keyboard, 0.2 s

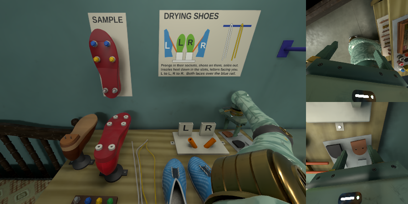R 467 457 566, 0 100 -1, -22 1 98, 62. L -253 543 -131, 0 100 0, 57 0 82, 110. Base. Head -55 25. Camera 1267, 0 42 91, 100 0 0

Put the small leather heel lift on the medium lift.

R> f9 w5
